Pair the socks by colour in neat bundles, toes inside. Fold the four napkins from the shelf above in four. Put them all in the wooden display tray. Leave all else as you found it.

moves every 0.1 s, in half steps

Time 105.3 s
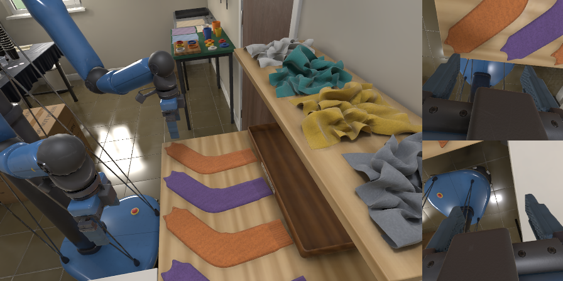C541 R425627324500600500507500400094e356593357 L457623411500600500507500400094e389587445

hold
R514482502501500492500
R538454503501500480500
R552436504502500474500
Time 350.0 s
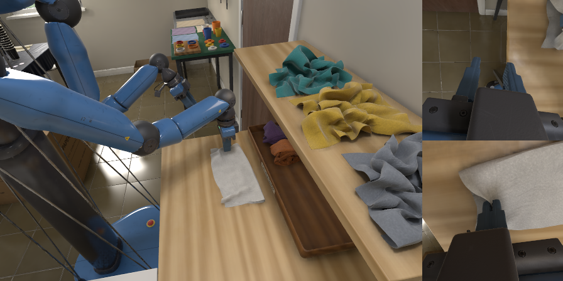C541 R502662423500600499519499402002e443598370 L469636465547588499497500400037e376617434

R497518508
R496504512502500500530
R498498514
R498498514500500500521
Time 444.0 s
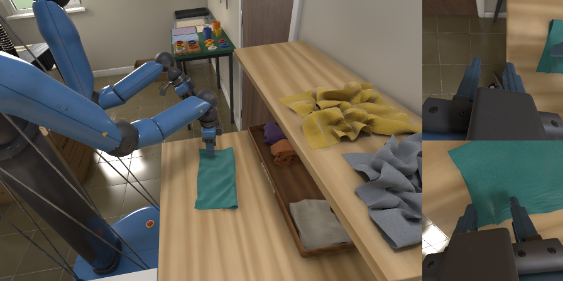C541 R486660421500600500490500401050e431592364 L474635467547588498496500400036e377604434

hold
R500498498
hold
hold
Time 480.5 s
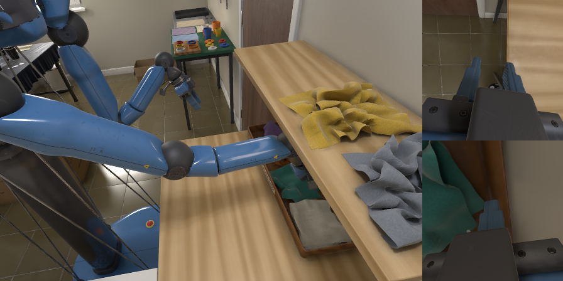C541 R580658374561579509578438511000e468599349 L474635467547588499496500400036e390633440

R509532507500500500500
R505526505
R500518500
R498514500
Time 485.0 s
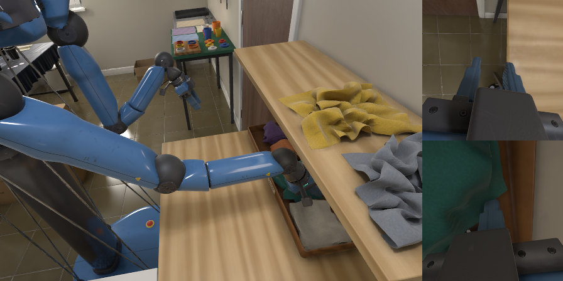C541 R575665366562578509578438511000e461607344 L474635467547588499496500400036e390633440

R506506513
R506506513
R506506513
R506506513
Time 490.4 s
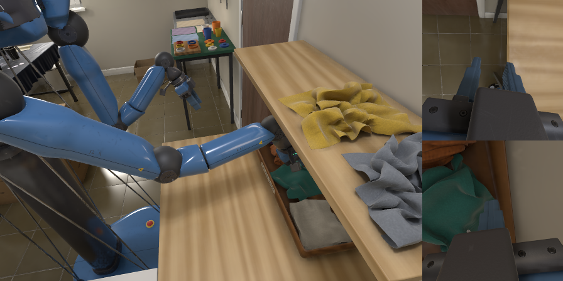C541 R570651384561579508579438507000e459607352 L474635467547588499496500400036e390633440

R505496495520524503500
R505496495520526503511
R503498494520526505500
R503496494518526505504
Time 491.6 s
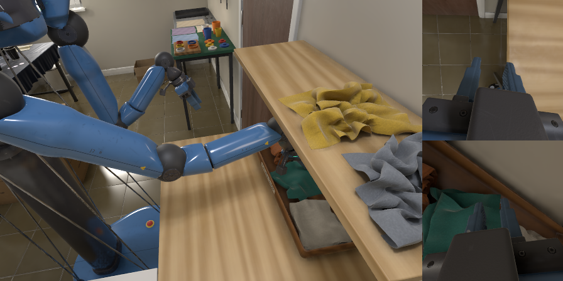C541 R573649381560580508566457438025e462605351 L474635467547588499496500400036e390633440

R505498493518526503500
R507502491516528500503
R509506491514526500500
R509506491514526502503
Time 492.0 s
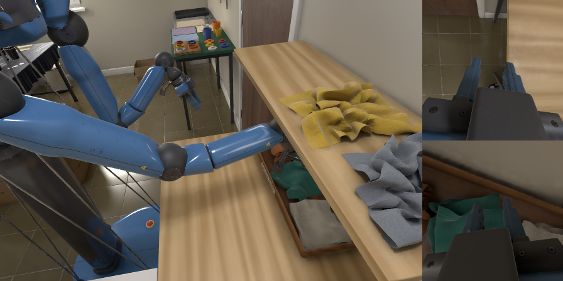C541 R575650379560579507553466422031e463604351 L474635467547588499496500400036e390633440

R509504491516528502500
R507504493516528502503
R507504493516526500500
R509504493514526500503
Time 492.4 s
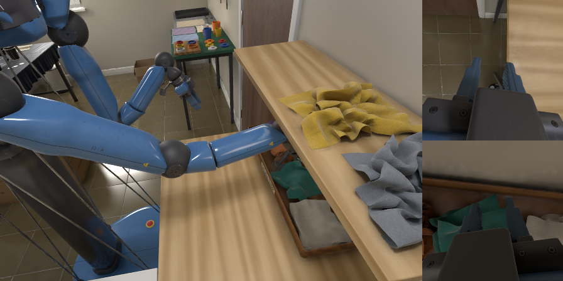C541 R577651377560580504533479408037e465602351 L474635467547588499496500400036e390633440

R507504491514526502500
R507504493516526502503
R509504491516526502500
R509504491514526500503
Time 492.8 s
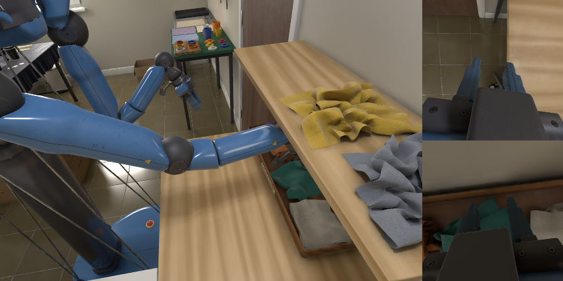C541 R579652375559580501514490401043e468598352 L474635467547588499496500400036e390633440

R507504491514528500500
R507504493514526502500
R505502497510514501500
hold
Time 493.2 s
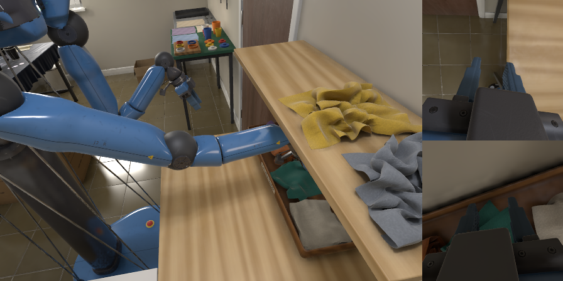C541 R581653374559581498497500400046e470595352 L474635467547588499496500400036e390633440

R498500500500500500500
hold
L498500500
R500510500e500510500 L498510500e500510500
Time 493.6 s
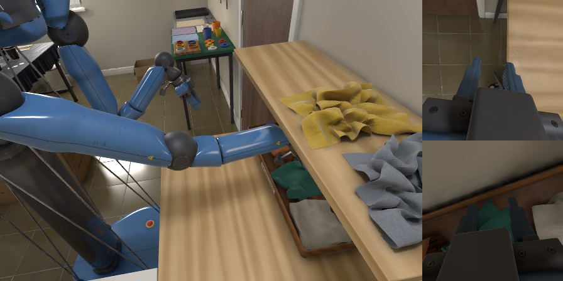C541 R580653374559581498497500400046e470596352 L474635466547588499496500400036e390633440

R500524500e500524500 L500524500e500526500
R500534500e500536500 L500534500e502536500
R500532500e500534500 L500532500e502534500
R500520500e500522500 L500518500e502522500
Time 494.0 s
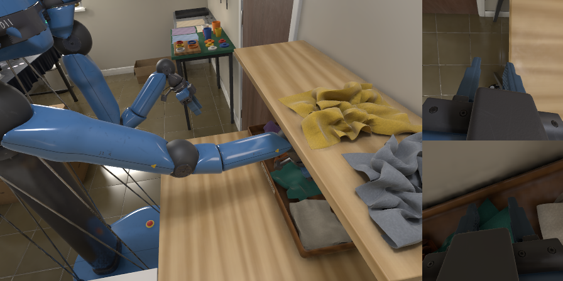C541 R580661374559581498497500400046e470602352 L474643467547588499496500400036e389639440

L500504500
hold
hold
hold
hold
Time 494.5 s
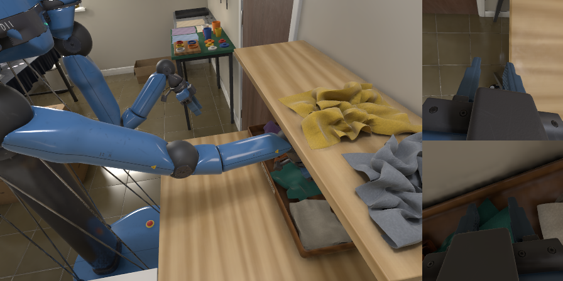C541 R580661374559581498497500400046e470603352 L474643466547588499496500400036e390640440

R502504500500504500500
R504508503500506500500
R504512503500508500500
R502512502500508500500
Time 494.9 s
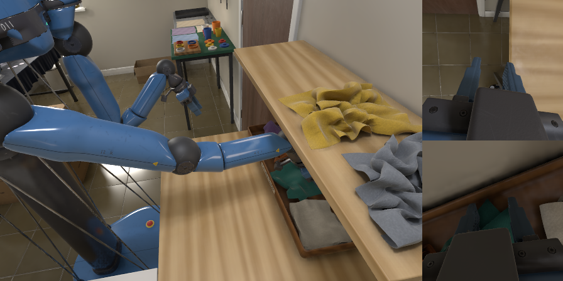C541 R581662374559581496493500400046e471600353 L474643466547588499496500400036e390640440

R502508502
R500506500
R500506498
R498506498500500500494
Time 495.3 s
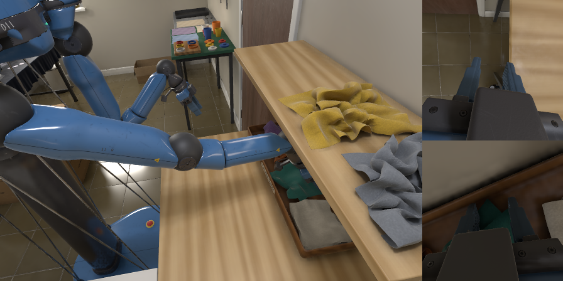C541 R581664375559581495491500400046e473598354 L474643467547588499496500400036e390640440

R499504496
R499504494500500500490
R499504492500500500490
R497502490500500502490
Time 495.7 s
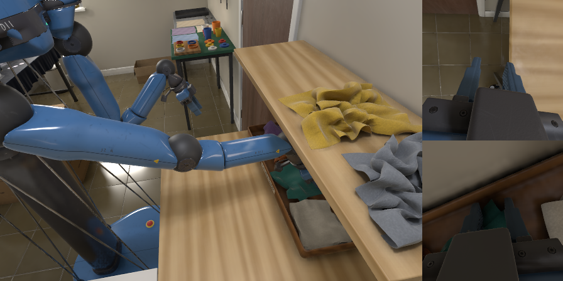C541 R581664374559581495491500400035e472599353 L474643467547588499496500400036e390640440

R497502490
R499504492498500500495
R499504494
R497504493500500500493
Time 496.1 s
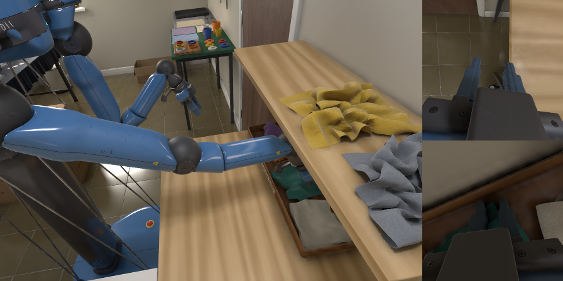C541 R581664372559581495491500400021e472600353 L474643466547588499496500400036e390640440

R497504492
R497504492
hold
hold
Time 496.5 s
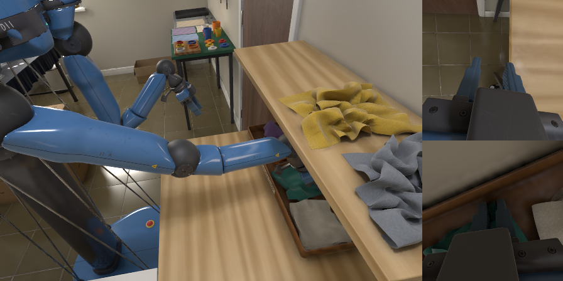C541 R581664371559580495491500400015e471602352 L474643466547588499496500400036e390640440

R496504497
hold
R494504497
R490502499
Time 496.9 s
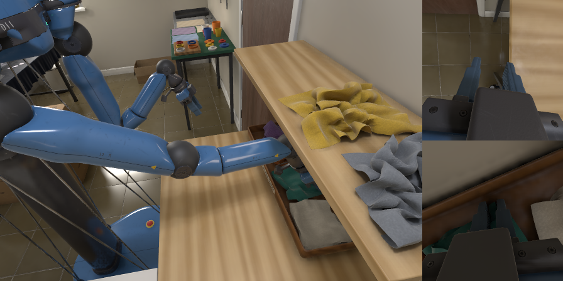C541 R580664370559580495491500400014e470603351 L474643467547588499496500400036e390640440

R488502498
R490504499
hold
R496502499
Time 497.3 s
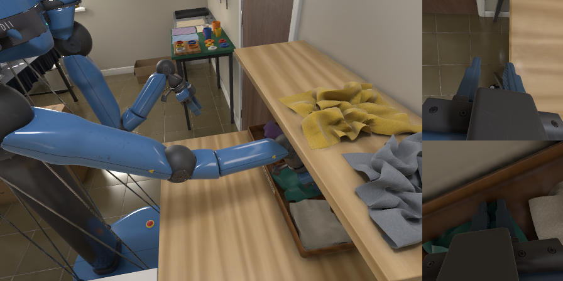C541 R579664370559580495491500400014e468606351 L474643466547588499496500400036e390640440

hold
hold
R498496502
R496488501
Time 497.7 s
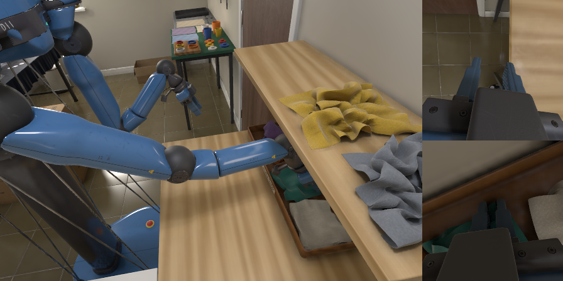C541 R578664370559581495491500400014e467606351 L474643466547588499496500400036e390640440

R496482501
R493480503
R487474504500498502500
R477466505499494504500
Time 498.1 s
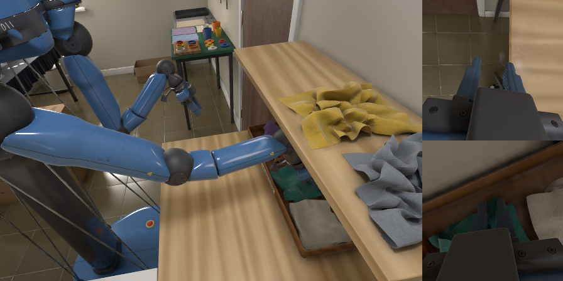C541 R577660371559581495491500400014e465609351 L474643466547588499496500400036e390640440

R473464506501492506500
R473464506501492506500
R475464506499492504500
R475468506499492504500
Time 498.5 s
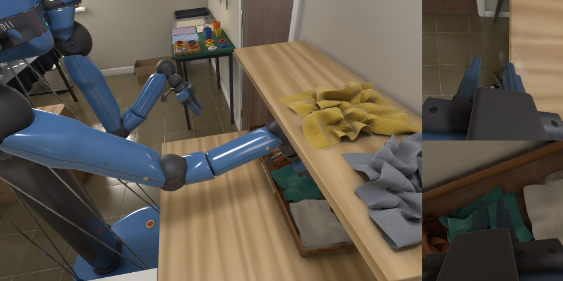C541 R570651372556583499498500400014e462613350 L474643466547588499496500400036e390640440

R485480504
hold
R500500500
hold
R497498495500500500503 L503498494
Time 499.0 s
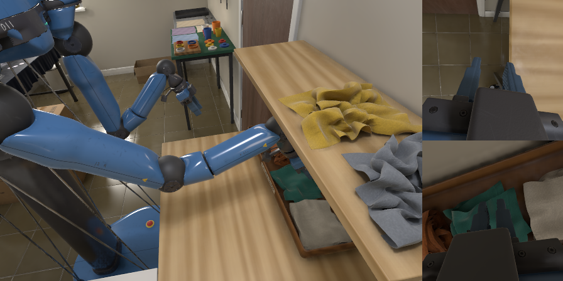C541 R569649373555584500500500400014e461614350 L474643467547588499496500400036e390640440

R479490477500498498500 L513490469500500498500
R460480458501496496506 L524482443499500496500
R451476448501494494500 L528478429499500494500
R451476446501494494508 L528478429499500494500
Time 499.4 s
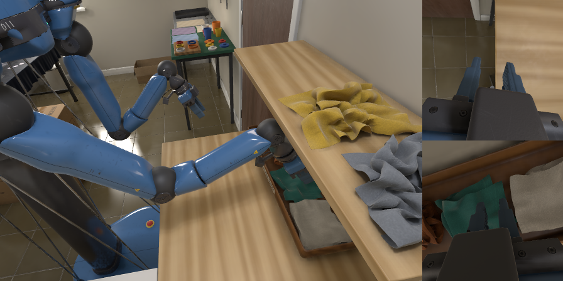C541 R561645365557582502503500400020e454621345 L478639456549587498497500400036e391640440

R451478446501494494500 L530480432499502494500
R453478449499496494503 L532480432499502494500
R453478451499496494500 L532480432501500494500
R453476449501494496500 L530480432501500496500
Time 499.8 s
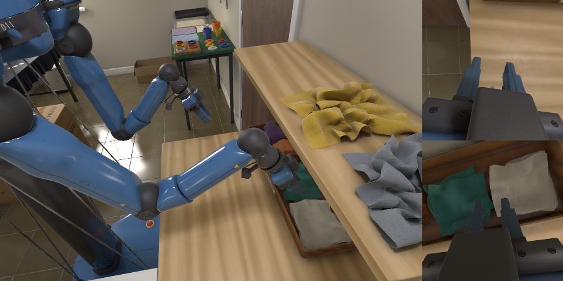C541 R552641355560580504506500400026e443629339 L484636443553585498496500400036e396640438

R455472451501494496500 L528478429499500496500
R454466455501496496505 L530478430499500494503
R454464457501496496500 L530478432499502494500
R454464457500496498500 L530480432499502494500
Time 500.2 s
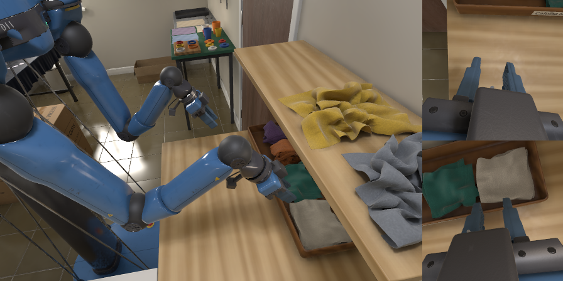C541 R540633343563577507511500401031e436632334 L492630425556583498496500400037e403638435

R456464457500496498500 L531482426499500494500
R456466457501496496504 L532484420499498496500
R456466457501496496500 L532484416499498496500
R454466457500496498503 L530484416499500494500
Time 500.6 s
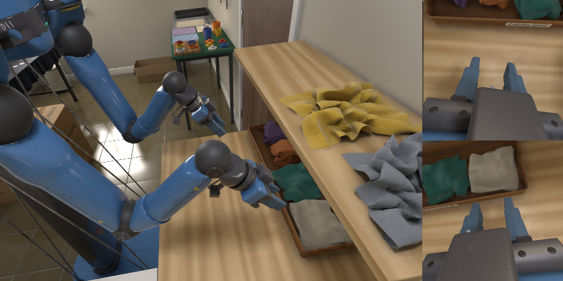C541 R531626335565576509514500401035e432634330 L498627410559581498497500400039e411636428

R454464457500496498500 L530484416499500494500
R457466459500496498500 L530484417501500494500
R475480476 L532484418501500494500
R493494493 L532484418499498494500
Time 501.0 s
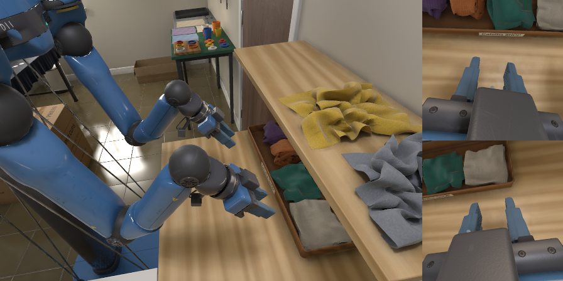C541 R521619326566574511517500401038e430635327 L506623389563578499498501400039e418632418

L532484418
L532484418499500496500
L530484416499500494500
L528486421499500494500
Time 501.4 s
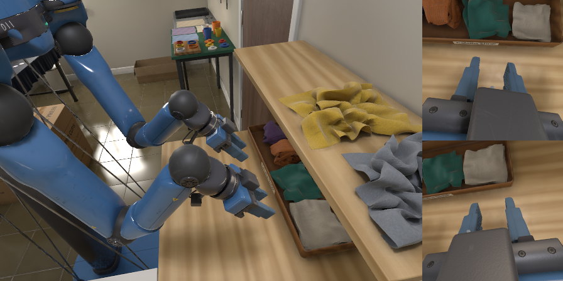C541 R521619326566575511517500401038e430635327 L514620370566575500499500400039e425625408

L517490452
L504496486500500498500
hold
hold
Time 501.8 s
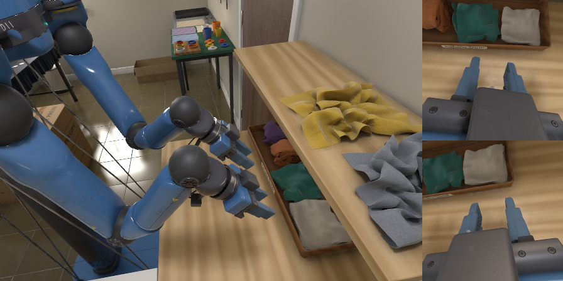C541 R521619326566575511517500401038e430635326 L516619364567574500499500400039e426623404

hold
hold
R500498500 L500496500
R500490500e498492500 L500490500e500490500
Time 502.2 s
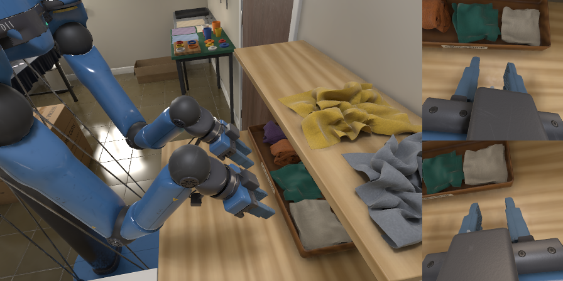C541 R521619326566575511517500401038e430635326 L516619364567574500499500400039e426623404

R500480500e496482499 L500482500e500480500
R500472500e496472499 L500472500e500472500
R498466500e496466499 L498464500e500464500
R498456500e500460500 L500456500e502458500
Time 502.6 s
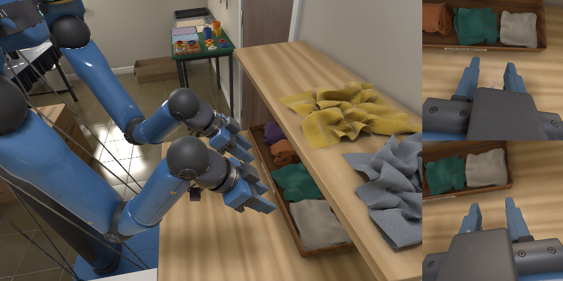C541 R521612326566574511517500401038e430629326 L516613364567574500499500400039e426617404

R500448500e506456499 L500450500e504456499
R500448500e508456499 L500448502e505456497
R500454502e502460500 L500454502e502458498
R500460502e498460500 L500460500e500460500
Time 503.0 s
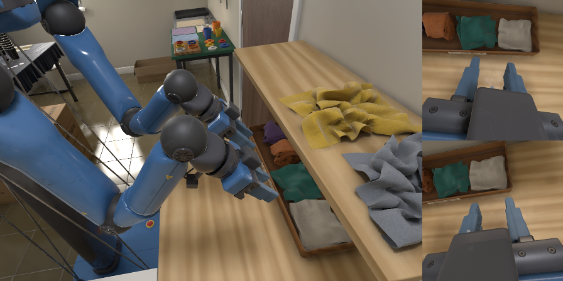C541 R521602326566575511517500401038e431619326 L516602364567574500499500400039e427607404

R500460500e498460500 L498460500e500460500
R500458500e498460500 L498458500e500460500
R500460500e496460499 L500462500e500460500
R500460500e496460499 L500460500e500460500
